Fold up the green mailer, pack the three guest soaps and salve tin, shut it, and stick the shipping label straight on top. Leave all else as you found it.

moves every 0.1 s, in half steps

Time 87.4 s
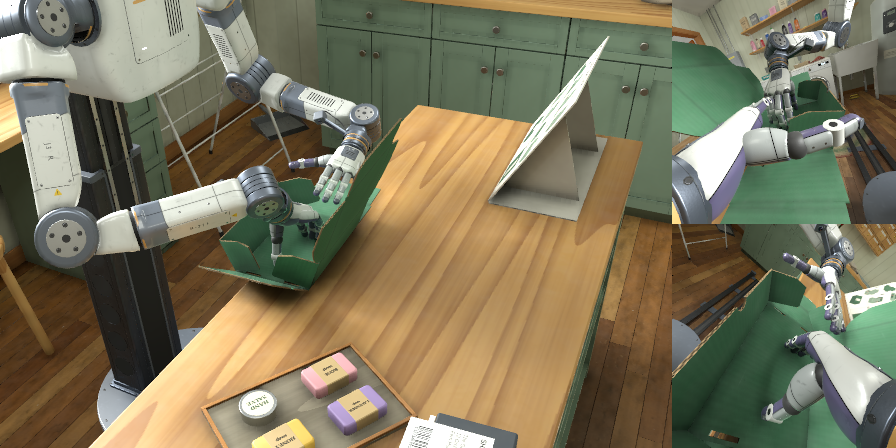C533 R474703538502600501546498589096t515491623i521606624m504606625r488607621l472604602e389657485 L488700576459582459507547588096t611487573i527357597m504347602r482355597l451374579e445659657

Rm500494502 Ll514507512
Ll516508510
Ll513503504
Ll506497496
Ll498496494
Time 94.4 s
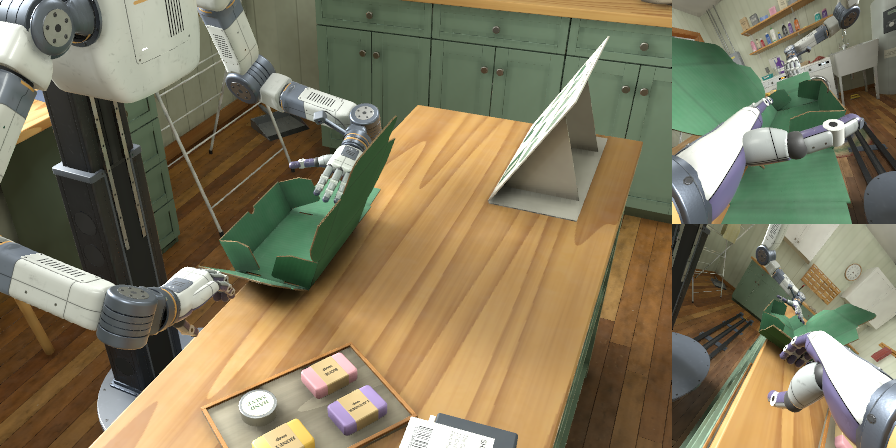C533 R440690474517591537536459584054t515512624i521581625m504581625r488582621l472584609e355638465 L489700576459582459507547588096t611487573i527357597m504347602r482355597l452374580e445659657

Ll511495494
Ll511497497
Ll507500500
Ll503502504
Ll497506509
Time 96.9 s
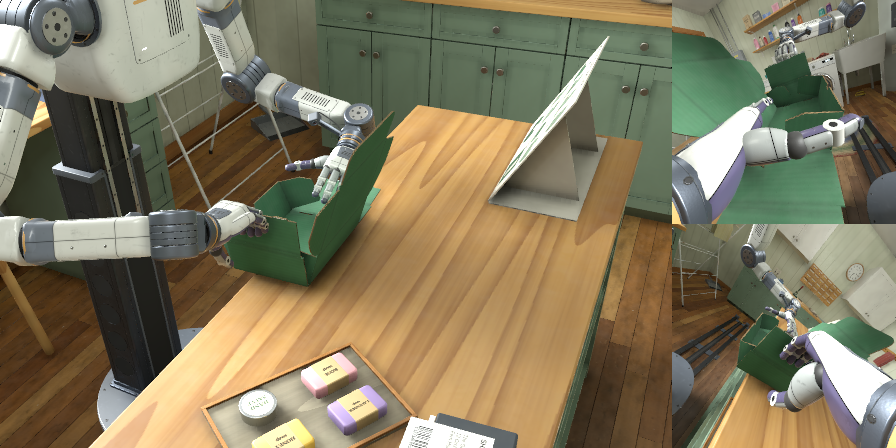C533 R453676505517592537537460584054t515512624i521581625m504581626r488582621l472584609e359644469 L487701575462583458504547588096t611487573i527357597m504347602r482355597l456378585e442659658

R511492527m500501499 L484514492502486494500l512498499
L480516491503482492500l509499500
L479516486505480493500l505501501
L485514488504482495500l496503504
L492510493l492505505
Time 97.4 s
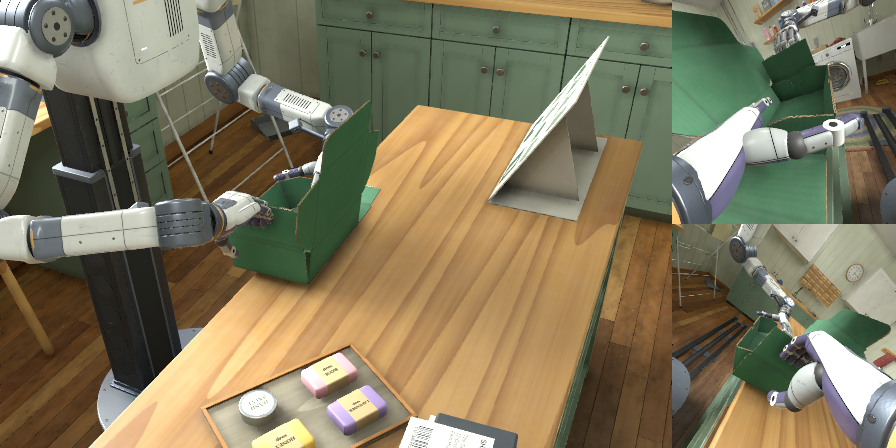C533 R454675509517591537537459584054t515512624i521581625m504581625r488582621l472584609e360645470 L484703573474585455495545589096t611487573i527357597m504347602r482355597l468376584e431660659

Ll492505505
Ll492505504
Rm500501501 Ll491502501
Ll492499498
L501506498502500505500t500498501l495496495
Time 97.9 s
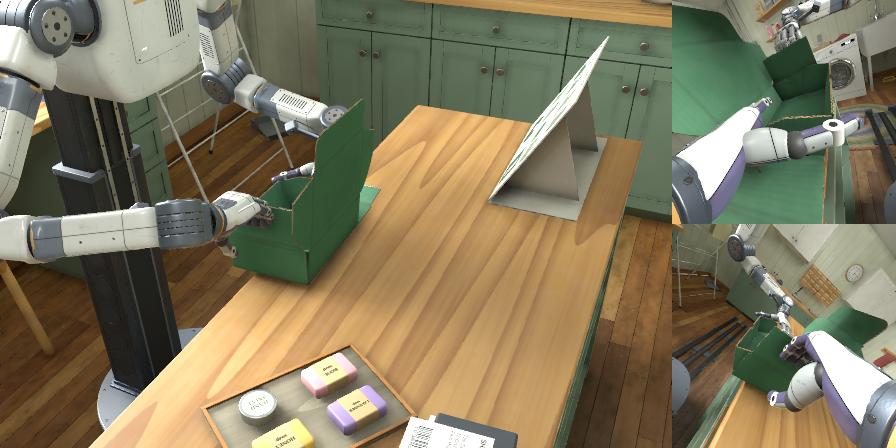C533 R455675509517591537537459584054t515512624i521581625m504581625r488582621l472584609e360645470 L483703573476586455494545589096t611487573i527357597m504347602r482355597l454380587e430660659

Lt494482505l503494493
Lt489469510l510494494
Lt489472509l511494493
Lt485471508l509495493
Lt481471505l505497494
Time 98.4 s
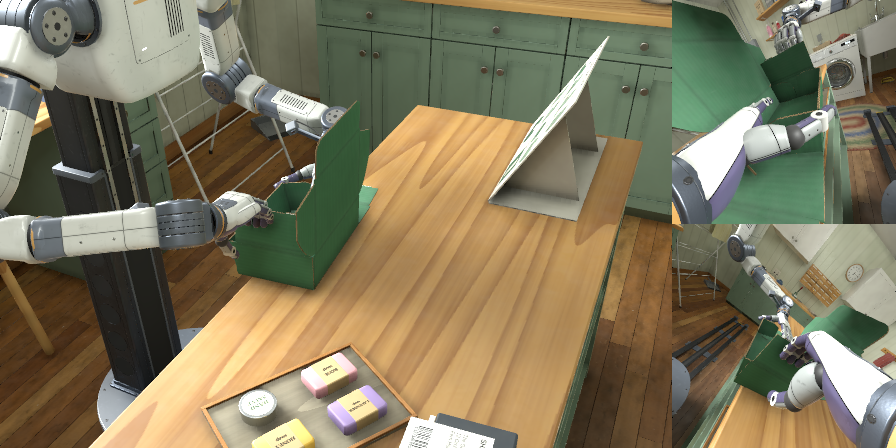C533 R455675509517591537537459584054t515512624i521581625m504581626r488582621l472584609e360645470 L483704572475586455493545589092t602459582i527357597m504347602r482355597l463371578e430660658

Lt481474503l500500499
Lt488486501l493503505
Lt500503498l491504505
Rm501501499 Lt510515496l491504504
Lt514519494l499501502
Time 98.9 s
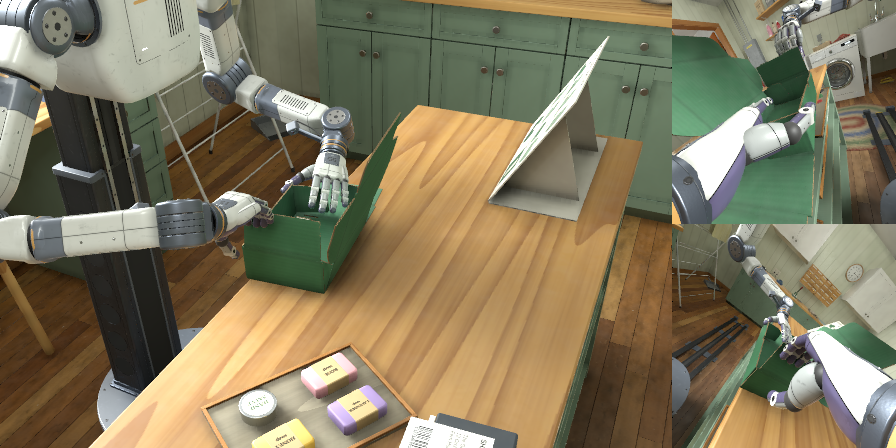C533 R455675508517591537537459584054t515512624i521581625m504582625r488582621l472584609e360645470 L483704572474586455493545589074t589440584i527357597m504347602r482355597l458376583e431660658

Lt514520496l502499499
Lt507510500l504498498
Lt502503502l503501501
Rm499500501 Lt499497503
Lt497495503
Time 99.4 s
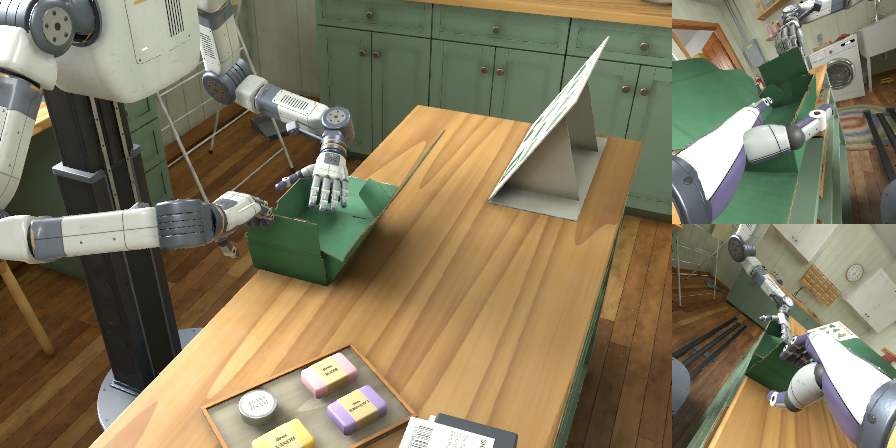C533 R455675509517591537537459584054t515512624i521581625m505582625r488582621l472584609e360645470 L483704572474586455493545589090t600456582i527357597m504347602r482355597l462376584e431660658

Lt496494503
Lt495493502
Lt495494500
Lt499499498
Lt503504495
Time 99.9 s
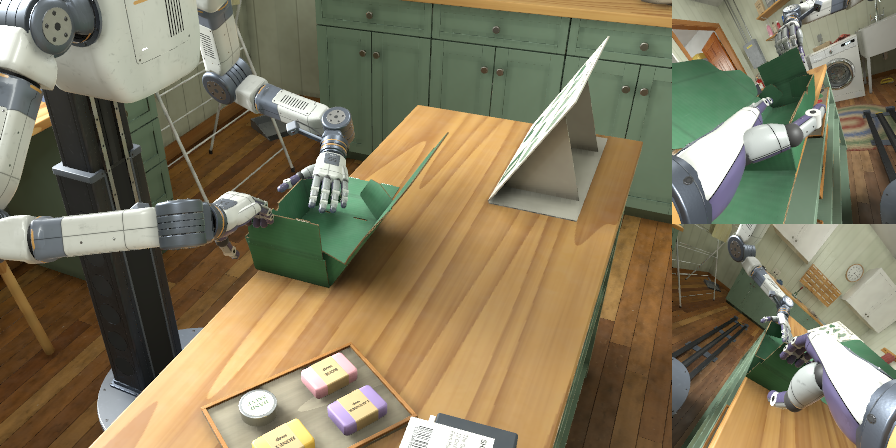C533 R455675508517591537537459584054t515512624i521581625m504581626r488582621l472584609e360645470 L483704572474586455493545589081t594448584i527357597m504347602r482355597l462377584e431660658

R500502489 Lt504506496
R497502467 Lt504505499
R495502447500502500500 L500498500t502503502
R494502440 L500494500
R494504440 L500486500
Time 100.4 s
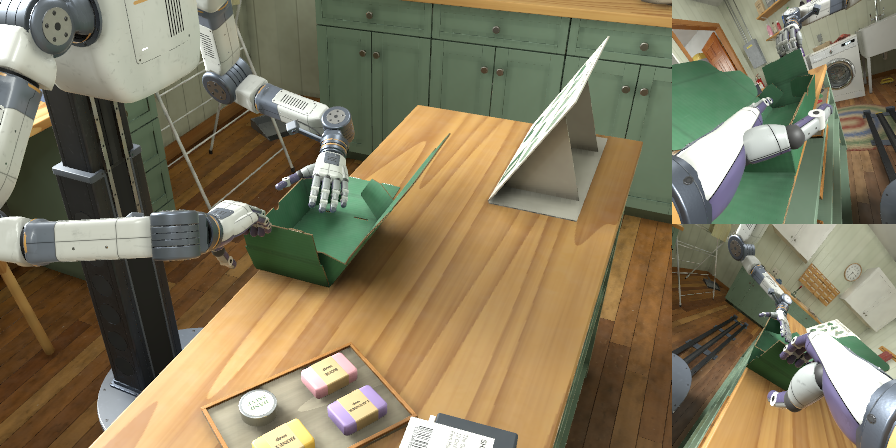C533 R454676502517591537537459583054t515512624i521581625m504581626r488582621l472584609e359643468 L483704572474586455493545589088t600455582i527357597m504347602r482355597l462377584e431660658

R494502440 L500478500
R508484465495502502500 L500466500
R533456510482504508500 L500454500
R554444562474506512500 L505446504501500503500e506494508
R567454592472506513500 L514448507502502507500
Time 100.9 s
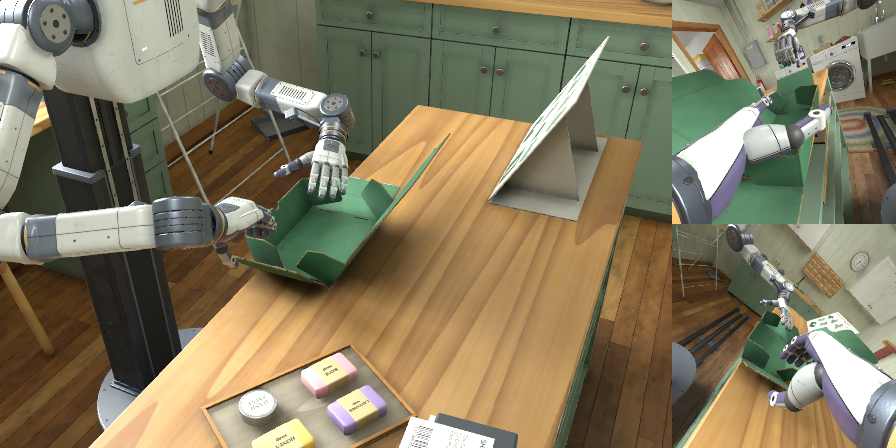C533 R457671495515594530540466585054t515512624i521581625m504582626r488582621l472584609e365640464 L483696572474586455493544589088t600455583i527357597m504347602r482355597l462377584e431659661

R568484607474504512500 L528456512503506516500
R568514612477504511500 L540464514505510523500
R566538613480504510500 L549472517505510527500
R564548612481504510500 L551474518506510530500
R559556608482504508500 L552474521506510532500
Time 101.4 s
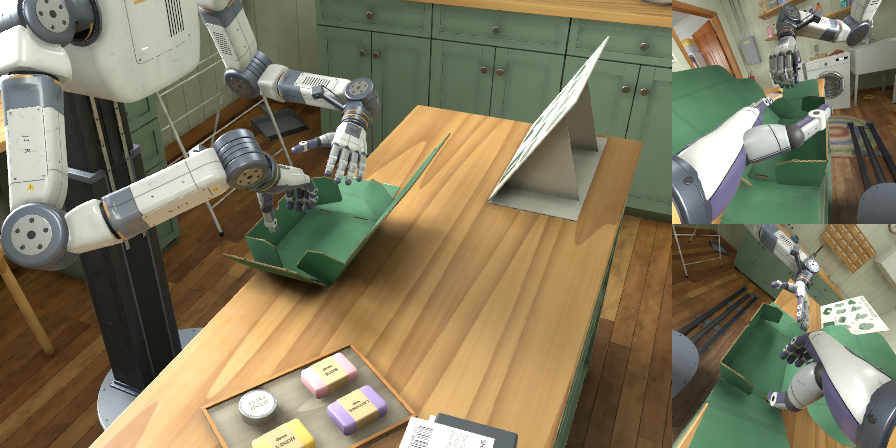C533 R474674523504600509546490588054t515512624i521581625m504582626r488582621l472584609e389648471 L492686576456581461491539592088t600455583i527357597m504347602r482355597l462377584e446657660

R552568597483502507500 L556472522507512534500
R541590576487502506500 L565474525508514537500
R524610545 L573478526509516541500
R508602518 L562484522509514535500
R499562504 L534490512505508521500
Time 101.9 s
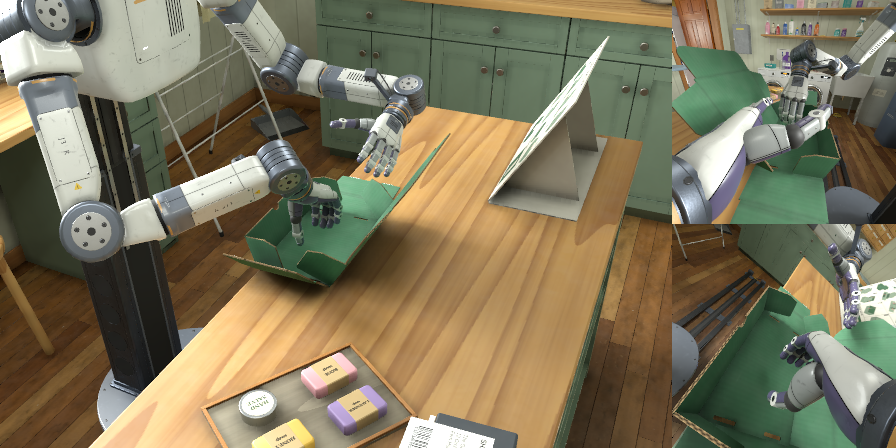C533 R483695538499600500547501588054t515512624i521581625m504582626r488582621l472584609e400654484 L506680583429565472491531595088t600455583i527357597m504347602r482355597l462377584e468652653

hold
hold
hold
hold
L503500499
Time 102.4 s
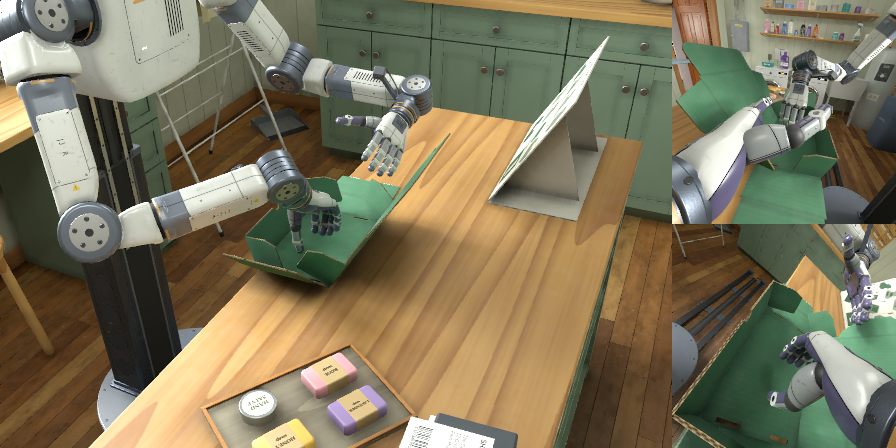C533 R482697538500600500547500588054t515512624i521581625m504582626r488582621l472584609e399655484 L507679583427563474491530595088t600455583i527357597m504347602r482355597l462377584e470652653

Lt506515495
R500500500 Lt511529491
Lt511529491
hold
hold
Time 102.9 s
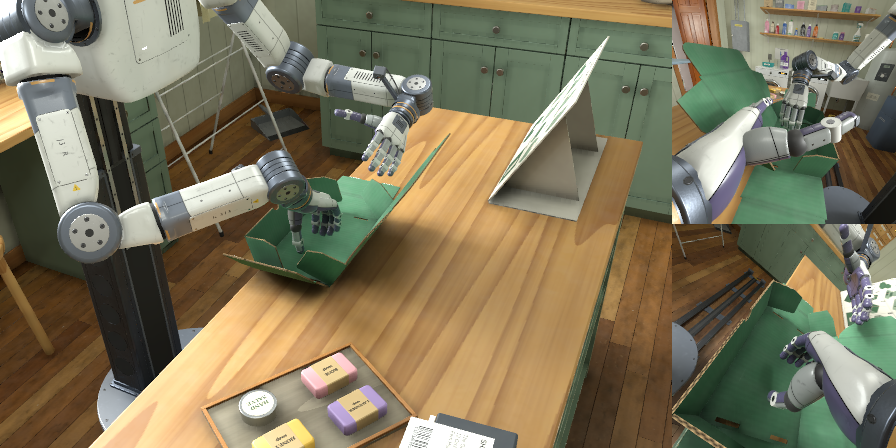C533 R483697538500600500547500588054t515512624i521581625m504582626r488582621l472584609e399655484 L507679583427564474491529595096t611485574i527357597m504347602r482355597l462377584e470652653

hold
hold
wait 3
R502520501 L498514489501500503500
R501538503 L495528477
R501544503 L493536472
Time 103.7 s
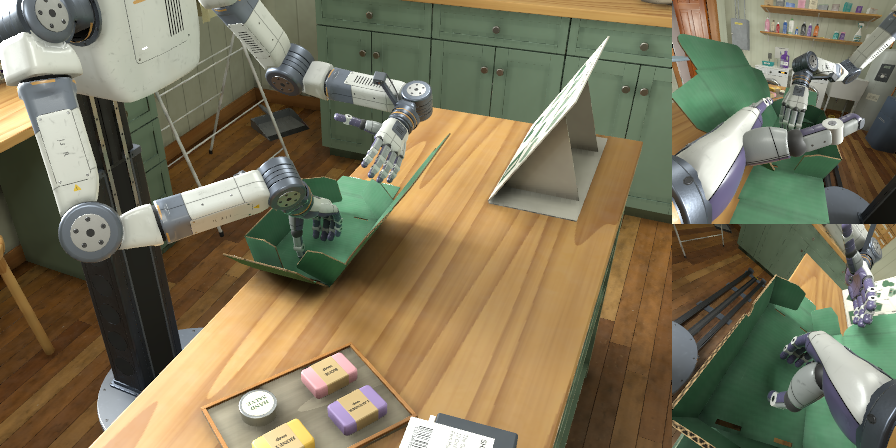C533 R483700538500600500547500588054t515512624i521581625m504582626r488582621l472584609e399655485 L507681581427563474491529595096t612487573i527357597m504347602r482355597l462377584e470652651

R502530501 L491534478499500497500
R500518500 L488532485498500493500
R498520499 L486534491497500490500
L491530495495500490500
Rt500502500 L492528497493500489500
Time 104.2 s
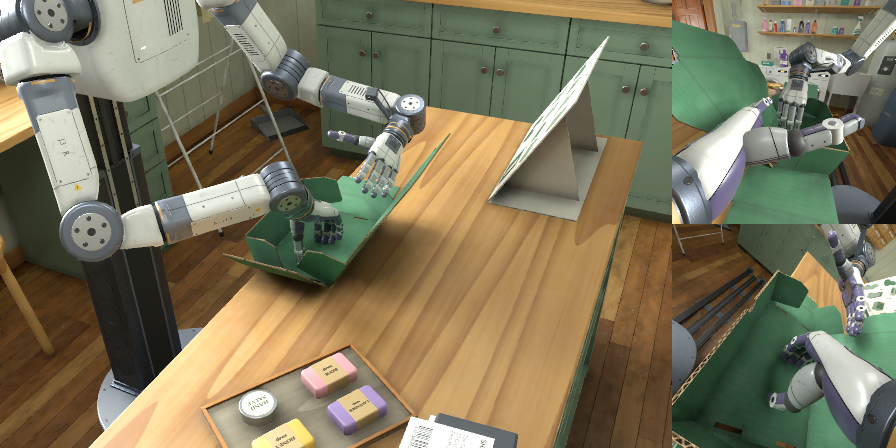C533 R483703539501600500547500588055t515510624i521580625m504580625r488582621l472584609e399656486 L504690578430566472493532595096t612487573i527357597m504347602r482355597l462377584e468654648

Rt500503500 L494526500494500487500
Ri500501500 L491526501493500483500
Ri500502501 L489524500490500480500
Rt499504501m500502501 L487524502489500477500
L487524502488500474500l499501501
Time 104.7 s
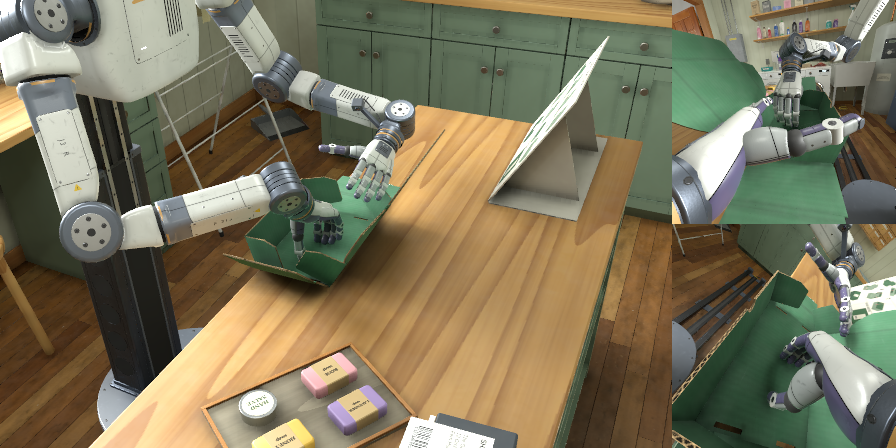C533 R483703539501600500547500588055t515511625i521580626m504581625r488582621l472584609e399656486 L501696578442575467499540592096t612487573i527357597m504347602r482355597l462376584e463656650

Rt499504500 L487526502489500473500l498502502
Rt499504500m500502500 L487528502487500472500l496503503
L489526500489500473500l496503504
Rt499505500i499502500 L494520500493500483500l497504505
hold
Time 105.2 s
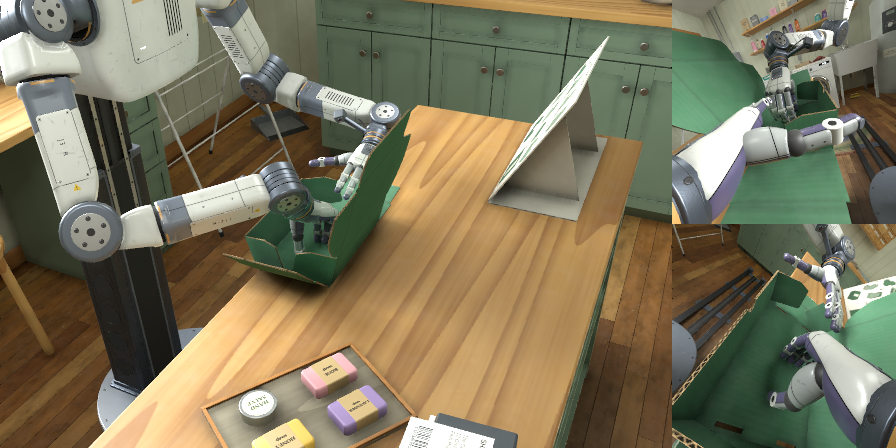C533 R483703539501600500548500588055t515511625i521581626m504582625r488582621l472584609e399656486 L499700578460582459508548587096t612487573i527357597m504347602r482355597l459378586e455658653

Ll500504504
Ri500502500 Ll500499498
Ll500496495
R499510497 Ll501496494
R499492497t500505499m500500501 Ll502497495
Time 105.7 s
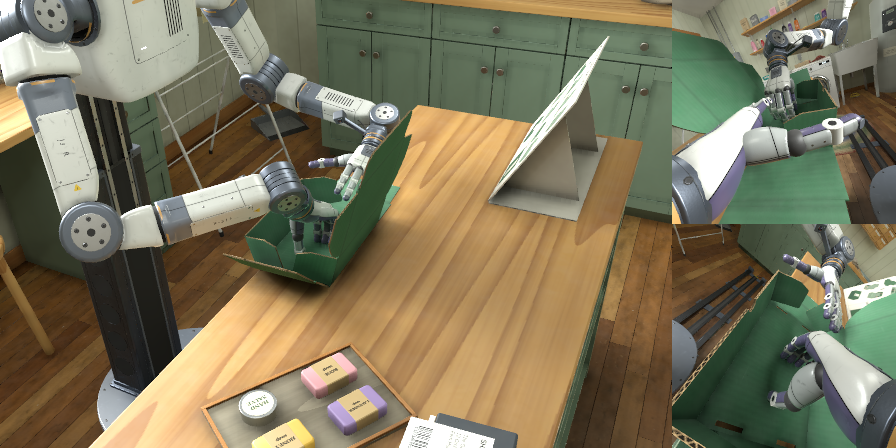C533 R483703538500600500547500588055t515513625i521582625m504583625r488582621l472584609e399656486 L499701578459582459508548588096t612487573i527357597m504347602r482355597l460375581e454658653

R499452497500500500500t500505499i500502500m500499500
R498398495t500501500i500501500 Ll501502503
R485372476503500497500t500497501i500499500e498480463 Ll500505507
R466378446510498495500e470474447 Ll497504506
R447406411517498493500t500497500e432470433 Ll496504506
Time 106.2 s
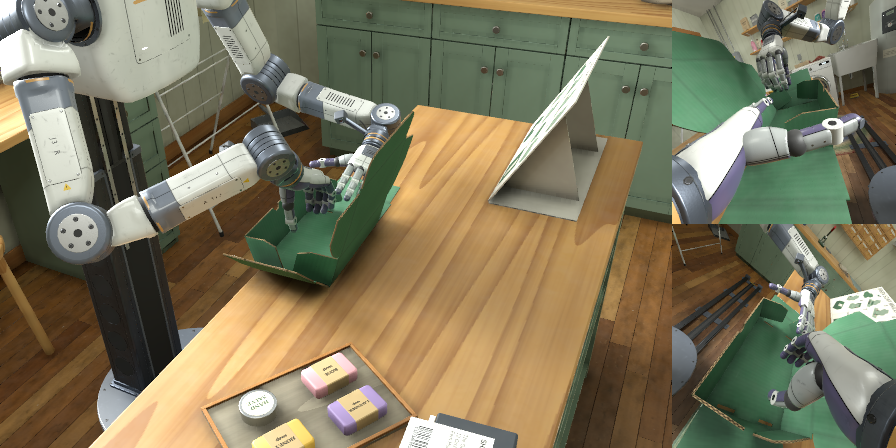C533 R480682534502600502547497588053t515514625i521582626m504582625r488582621l472584609e398652479 L500701578458582460508547588096t612487573i527357597m504347602r482355597l461376584e455658653

R436430388520496490500i500499500 Ll496505506
R429450373523496489500 Ll497506507
R426462369526496488500 Ll499506507
R429478366527496489500 Ll499502502
R430498362530496487500e397458474 Ll499496495
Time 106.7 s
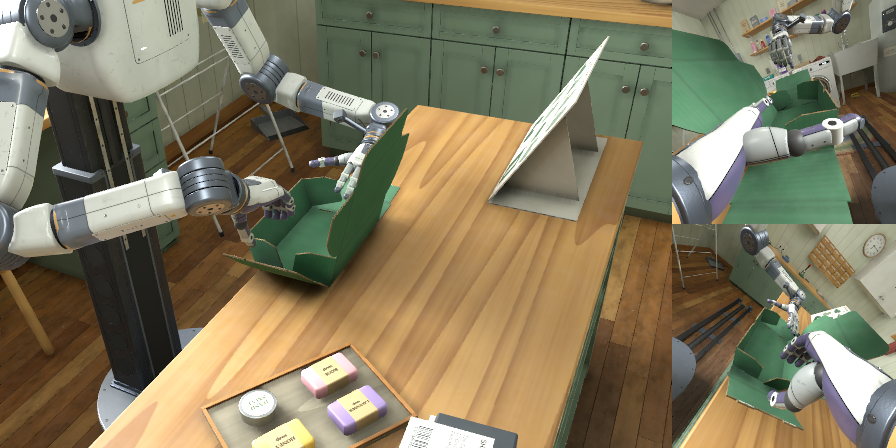C533 R464669506512597521543476587055t515512624i521581626m504582625r488582621l472584609e372641463 L500700578460582459509548587096t612487573i527357597m504347602r482355597l459379588e454658653

R433518361530494487500e418472492 Ll500496495
R435532362528494487500 Ll501496494
R447560388520496490500 Ll501496494
R469600434505498498500 Ll501498496
R486606474494500504500 Ll501502503
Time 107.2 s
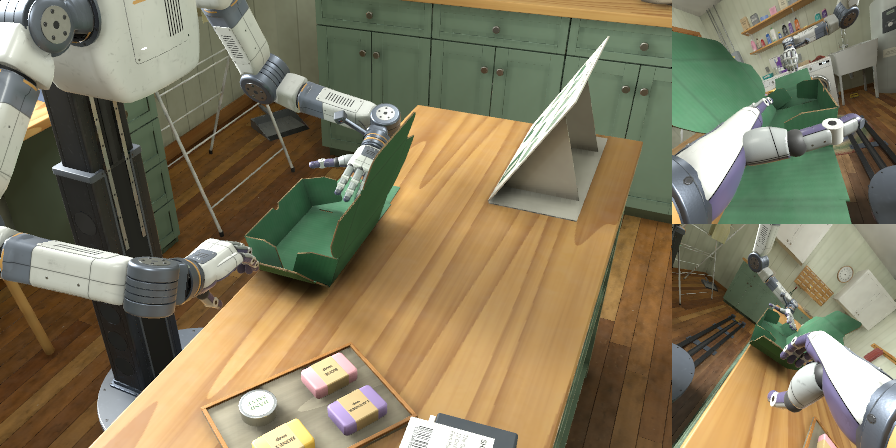C533 R450683479519590539537457582055t515512624i521581626m504582625r488582621l472584609e360639464 L499701577458582460508547588096t612487573i527357597m504347602r482355597l460372577e454658653

R498566495 Ll501507509
Ll500510512
Ll499510511
Ll498508509
Ll497505506
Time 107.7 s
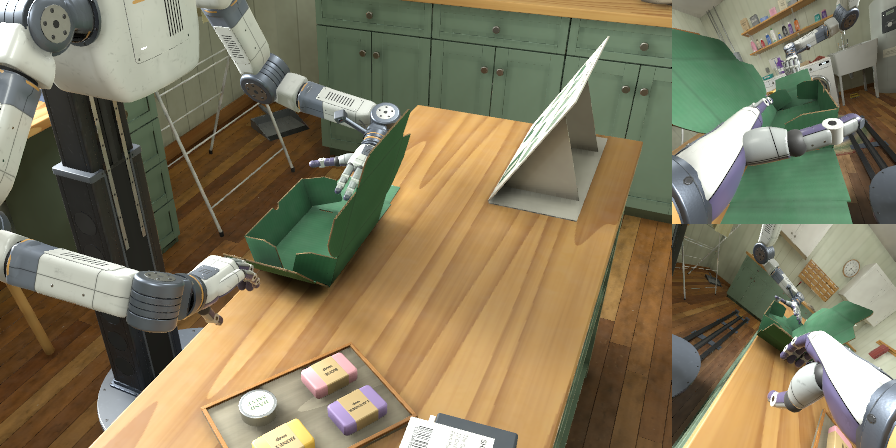C533 R450688478518591536538460583055t515512624i521581626m504582625r488582621l472584609e361640465 L500700577459582459508548587096t612487573i527357597m504347602r482355597l461381589e455658653

Ll496502502
Ll494498497
Ll494497495
Ll496497495
Ll499496495
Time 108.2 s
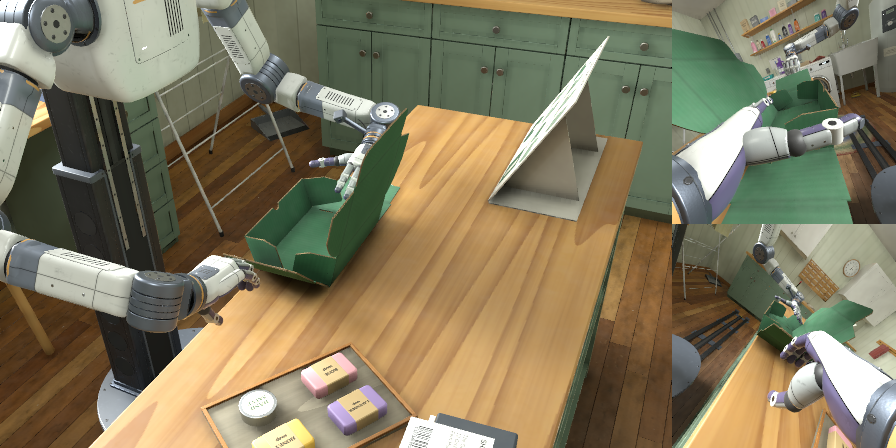C533 R450688479517592536538460583055t515512624i521581626m504582625r488582621l472584609e361640465 L500700578460582459509548587096t612487573i527357597m504347602r482355597l457376584e454658653

R502502501 Ll501496494
R510506520 Ll503496494
R518512545 Ll503496494
R525502562 Ll502496494
R528482565 Ll499497494
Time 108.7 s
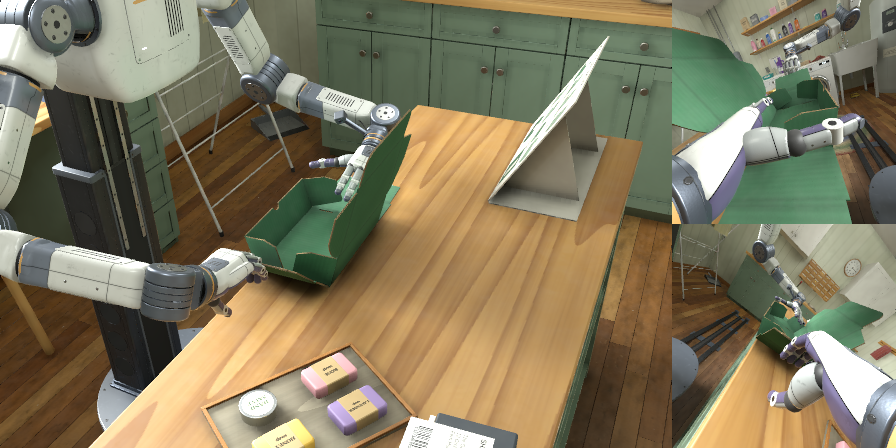C533 R453688487517592536538460583055t515512624i521581626m504582625r488582621l472584609e362643467 L500701578459582460508547588096t612487573i527357597m504347602r482355597l462370575e454658653

R530462566 Ll497500499
R528454563 Ll495504505
R530456566 Ll494506508
R531460566 Ll494506508
R535468570 Ll496504505
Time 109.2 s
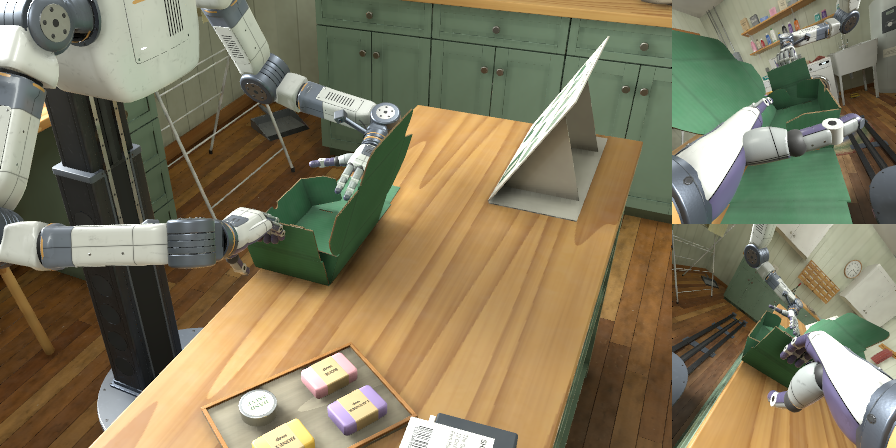C533 R461678503517592536538460583054t515512624i521581626m504581625r488582621l472584609e365645469 L500700578459582459508548588096t612487573i527357597m504347602r482355597l456375582e455658653

R535474570 Ll499502503
R526484552 Ll503500501
R512492526 Ll506499499
Ll508498498
Ll505497496
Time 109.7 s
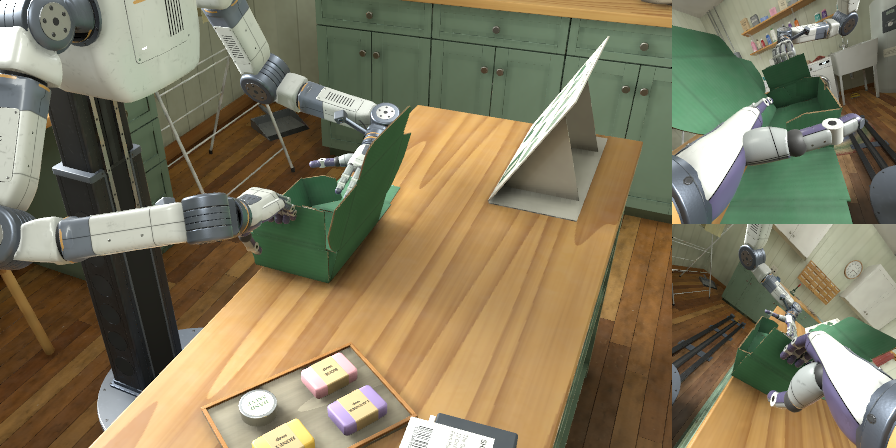C533 R465675511517592536538460583054t515512624i521581626m504581625r488582621l472584609e370647470 L500701578459582459508548588096t612487573i527357597m504347602r482355597l463374581e454658653

Ll500496494
L500504500l493497495
Ll489501499
Ll490504504
Ll492506506
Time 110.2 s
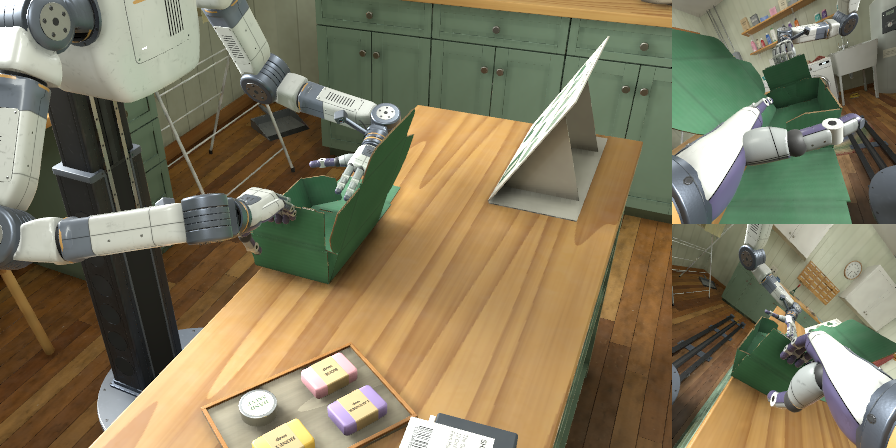C533 R464675511517591536538460583054t515512624i521581626m504581625r488582621l472584609e370647470 L500700578459582460508548588096t612487573i527357597m504347602r482355597l455373578e455658653

Ll497505506
Ll502503505
Ll507499500
Ll510496495
Ll510495493
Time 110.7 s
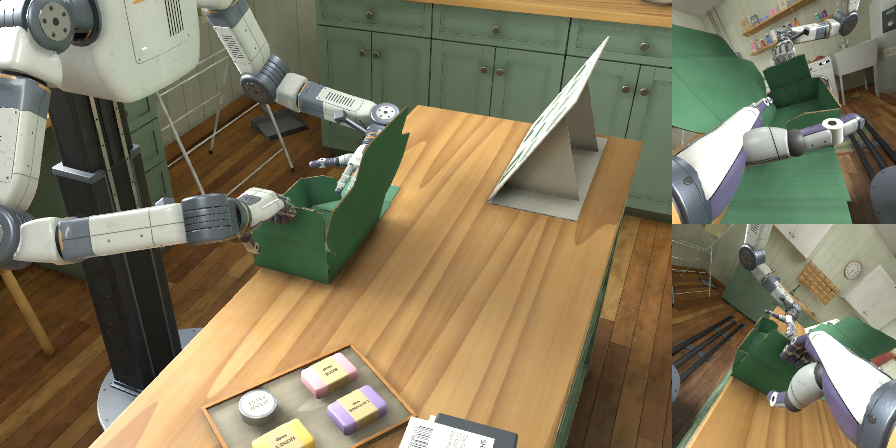C533 R464676511517591536538460583054t515512624i521581626m504581625r488582621l472584609e370647470 L500701578459582459508548588096t612487573i527357597m504347602r482355597l464373581e454658653

Ll505495493
Rm499501501 Ll498497494
Ll490500498
Ll491505507
Ll493510512
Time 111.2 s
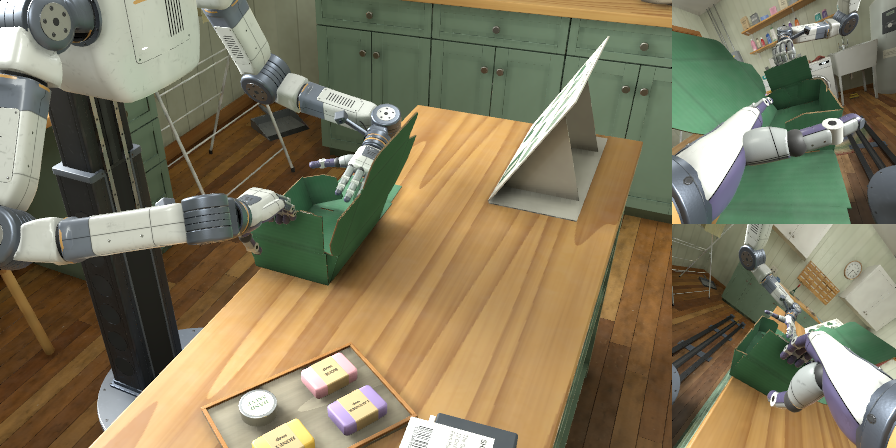C533 R465676511517591536538460583054t515512624i521581626m503582626r488582621l472584609e370647470 L500701578458581460508547588096t612487573i527357597m504347602r482355597l459371576e455658653

Ll496511513
Rm501500500 Ll499511512
Rm501500499 Ll503508509
Ll507505507
Ll508500502
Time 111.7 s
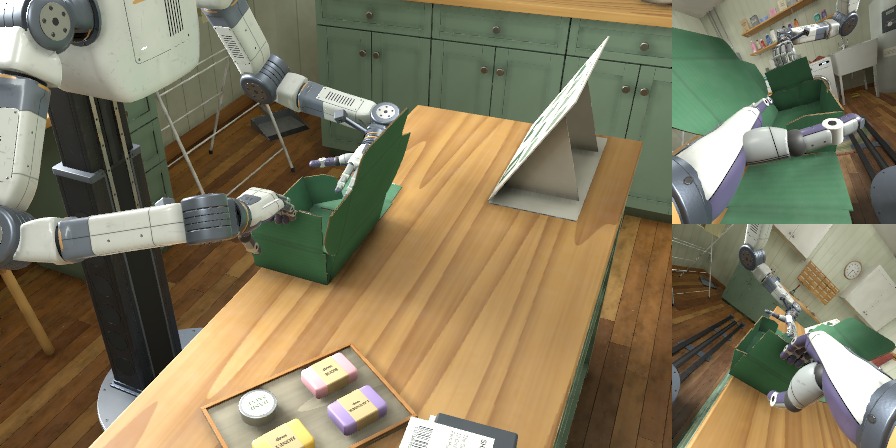C533 R464675511518591536538460583054t515512624i521581626m504581625r488582621l472584609e370647470 L500700577459582459509548587096t612487573i527357597m504347602r482355597l462381590e455658653

Ll505496496
Ll499495494
Rm500501500 Ll493497495
L496510499503498503500l489498496
L487514495504488495500l489498496
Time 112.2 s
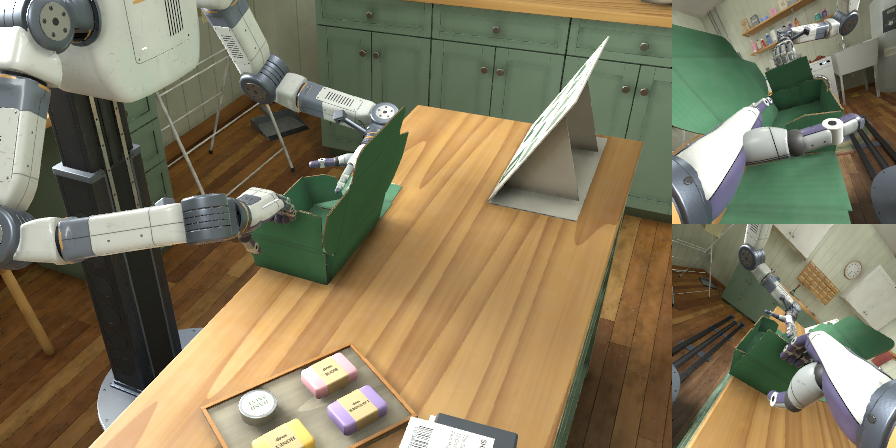C533 R464675511517591536538460583054t515512624i521581626m504581625r488582621l472584609e370647470 L499700577460582459508548588096t612487573i527357597m504347602r482355597l460375583e454658653

Rm500501500 L479520494504480489500l489499496
L475522493506474489500l491499495
L479518493506476494500l498500498
Ll506499501
L496512499l512499502
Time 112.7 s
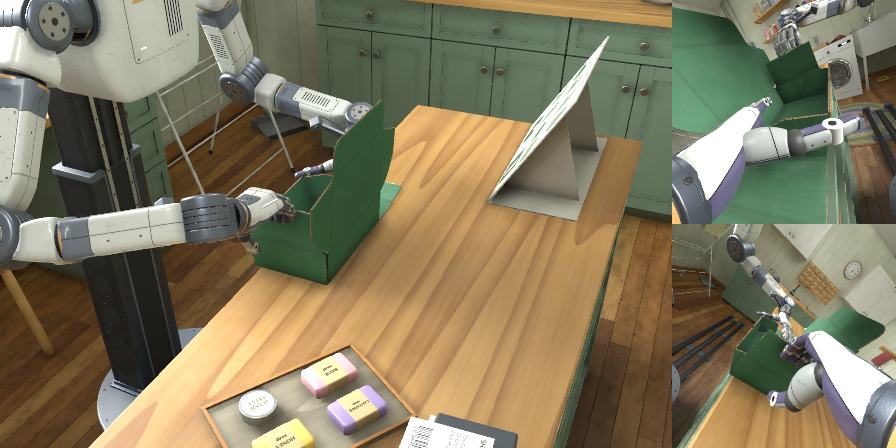C533 R464675511518591536538460583054t515512624i521581626m504581625r488582621l472584609e370647470 L496703576474586456498545589096t612487573i527357597m504347602r482355597l455372577e442660657

Ll512500502
Rm500501501 Ll510502504
Ll506506508
Ll497508511
Ll493509511
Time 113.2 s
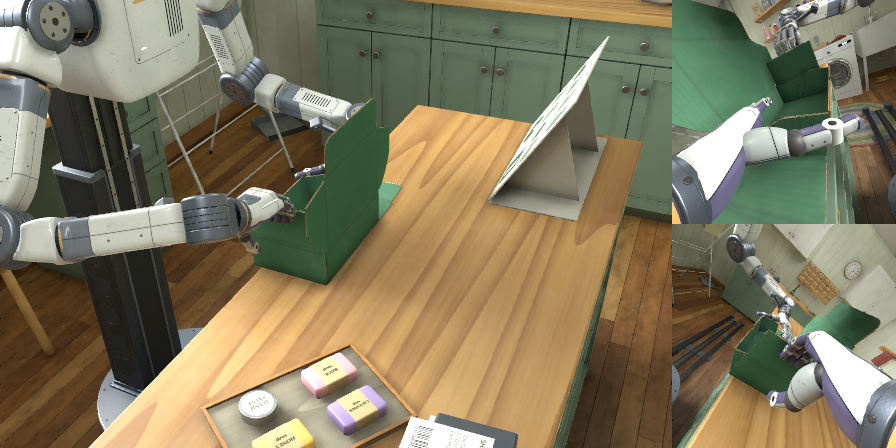C533 R464675511518591536538460583055t515512624i521581626m504582626r488582621l472584609e370647470 L496703576474586456497545589096t612487573i527357597m504347602r482355597l467375584e442660657

Ll493508509
Ll492504503
R502502501m499500499 Ll490499496
Ll490499496
Ll491498495
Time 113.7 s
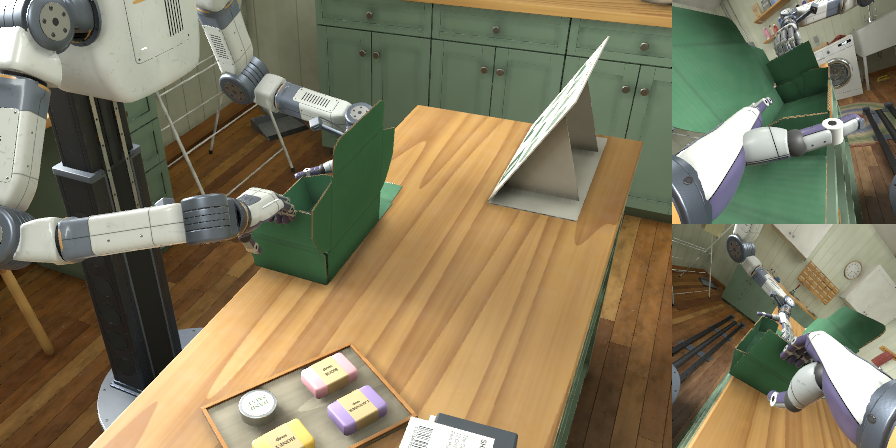C533 R464676511517591536538460583054t515512624i521581626m504581625r488582621l472584609e370647470 L496703576475586456498545589096t612487573i527357597m504347602r482355597l456376583e441660657

Rm500501500 Ll497500499
Ll504501503
Ll511504507
Lt497491502l514503506
Lt492479506l511505507
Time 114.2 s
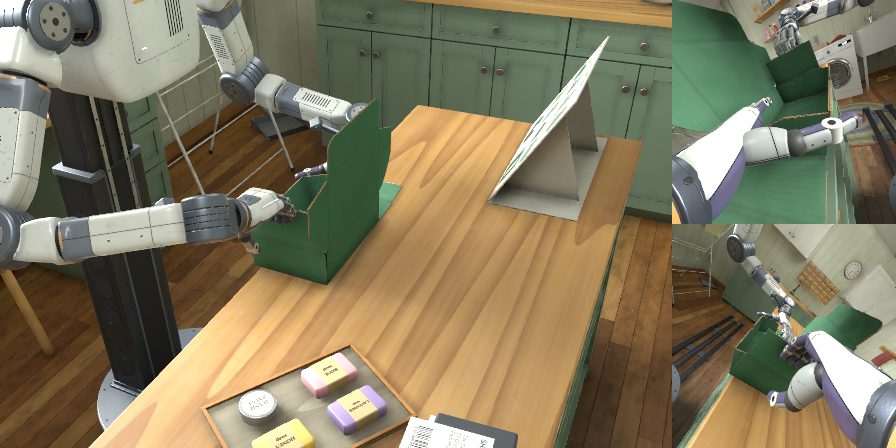C533 R464676511517591536538460583054t515512624i521581626m504581625r488582621l472584609e370647471 L496704576474586456498545589096t611485574i527357597m504347602r482355597l465376584e441660657

Lt490473508l506505506
Rm501501501 Lt492479506l496507507
Lt490479506l492505505
Lt487478504l492502501
Lt488483504l491499498
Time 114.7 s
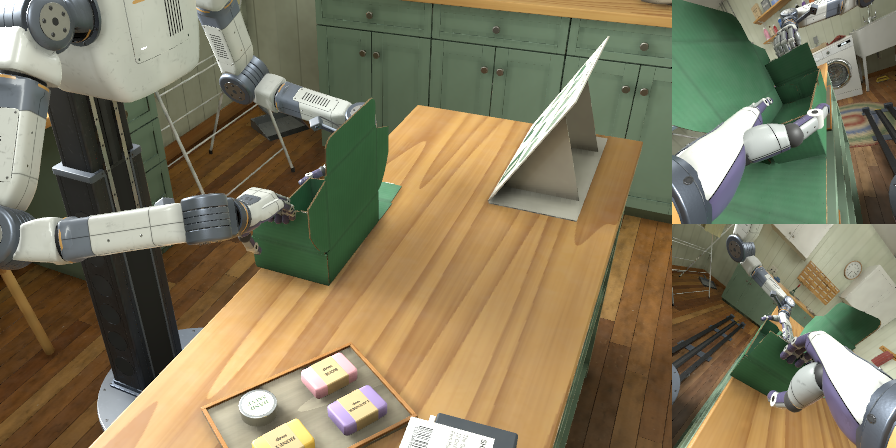C533 R464676511518591536538460583054t515512624i521581626m504582626r488582621l472584609e370647471 L496703576474586456498545589081t596448584i527357597m504347602r482355597l462379588e441660657

Lt492490501l490498495
Lt497495500l489497494
Rm500501499 Lt499497498l493498496
hold
hold
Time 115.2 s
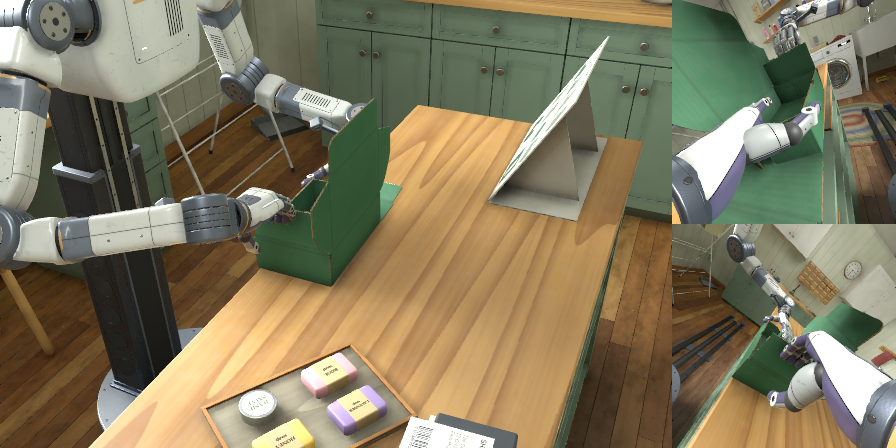C533 R464676511517591536538460583054t515512624i521581626m504582625r488582621l472584609e370647471 L496704576474586456498545589075t592442583i527357597m504347602r482355597l452374579e442660657

R513502522m499500500
R528506542
R535516557
R532528554 Ll510504507
R526542547 Ll513508511
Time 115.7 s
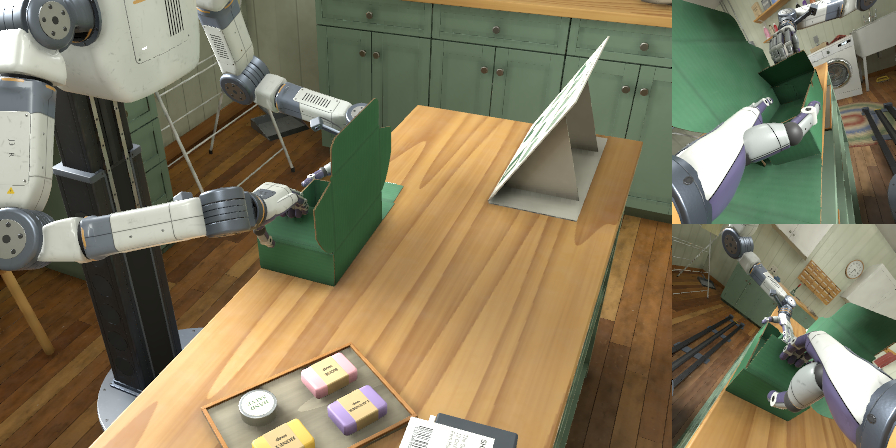C533 R470679521517591537538460583053t515512624i521579625m504581625r488582621l472584609e375651474 L496704576474586456498545589075t591442583i527357597m504347602r482355597l457376582e442660657

R519552536i500502500 Ll513509511
R513556524496500501500i500503500 Ll509508508
R507552515493500502500i500503500 Lt500499499l505504504
R504534506 Ll499501502
R501516503i500501500m500501501
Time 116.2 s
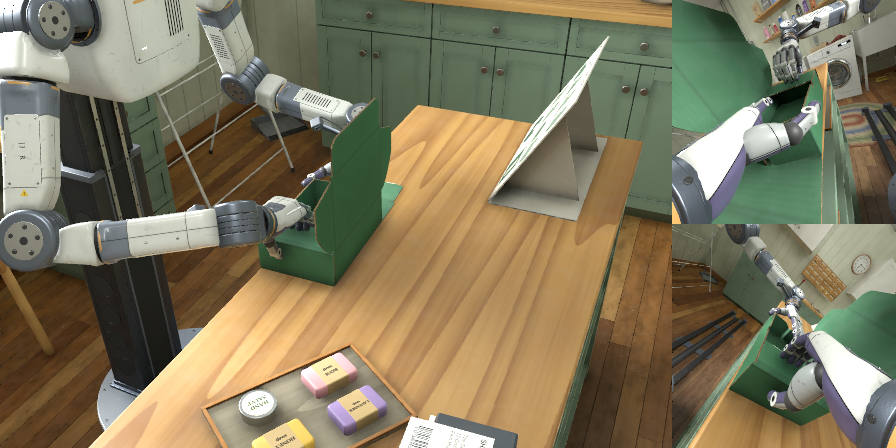C533 R472689526517592534538462584055t515512624i521582625m504581624r488582621l472584609e378654479 L496704576474586456498545589075t592442582i527357597m504347602r482355597l467381590e442660657

Ri500499500
Rm501500501
R502502501499500502500m501500501 L500506500
hold
hold
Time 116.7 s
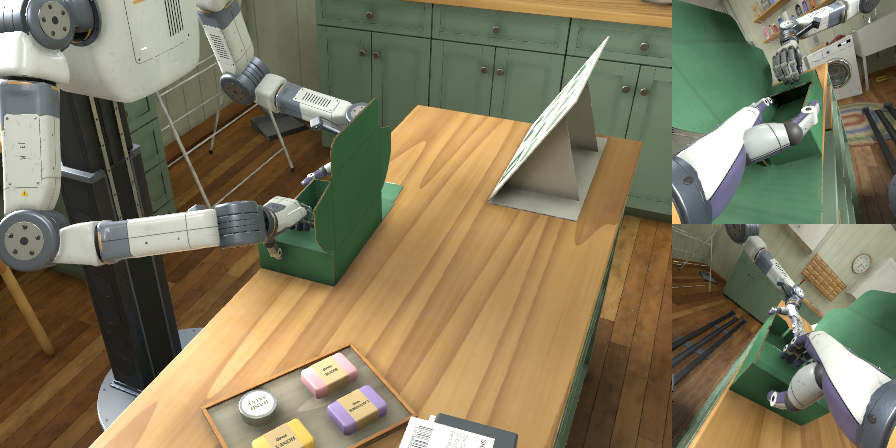C533 R473689526517593534538462584055t515512624i521581625m504582625r488582621l472584609e378654479 L496703576474586456498545589075t592442582i527357597m504347602r482355597l466381589e442660657

R504512499487500506500t500512500i500488500r500488500l501487500 Lt499499500l489494491
R508520503477500511500 Ll488494491
R509524503469498515500t500503500i500499500r500496500l500496500 Lt499499501l487494490
R510524501469498515500t501503499i499500499m500498499 Ll491498494
R508526501472500513500t501507499i499498499m500494499r500502500l500503500 Ll499501501
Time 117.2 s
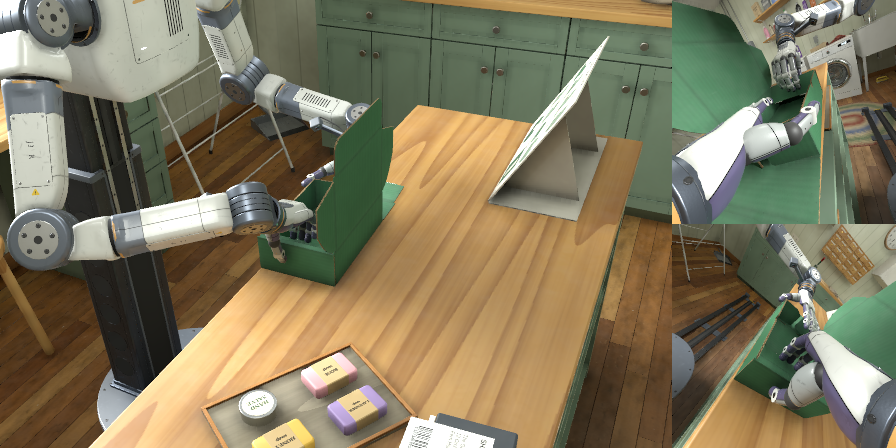C533 R474694526508598516540482590046t515518624i521577625m505581625r488575622l472576609e384654478 L495704576474586456498545589075t591441583i527357597m504347602r482355597l451373577e442660657

R504526499472500513500t500506499i500495499r500497500l500498500 Ll507504507
R502526501472500513500i500495500r500497500 Ll512502506
R502528501473500511500t499505499i500496500m500498500r500496500l500497500 Lt500499499l511500501
R503528499474500512500m500498500l500498500 Ll508497496
R501524498477500511500t500506499i500497500l500498500 Ll504496494
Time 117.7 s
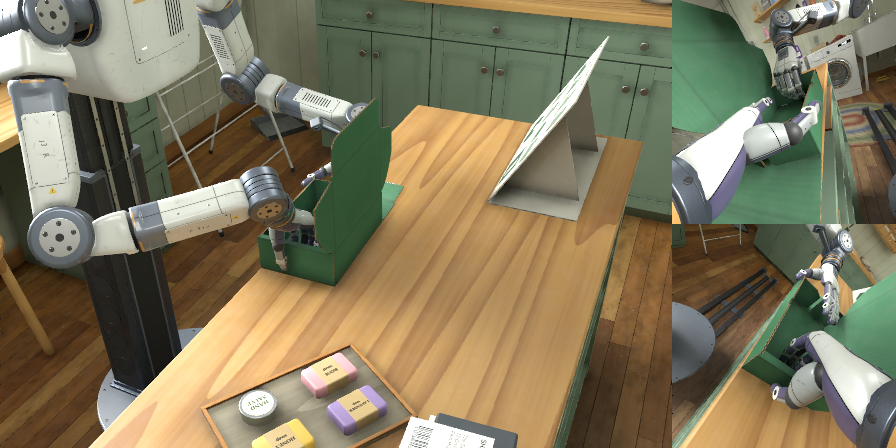C533 R473699525499600496541505591036t515523623i521572625m505575625r488571622l472573609e390653479 L496704576474586456498545589075t592442582i527357597m504347602r482355597l466375583e442660657

R501514498485500507500t501506499i500496500m500498500r500498500l500498500 Ll497497495
R500508500t501507500i500495500m500497500r500498500l500498500
Rt501508499i500495500m500497500r500498500l500498500
Rt500509498i500495499m500496499r500498500l500498500
R502502501500500500500t500511498i500494499m500496500r500497500l500497500
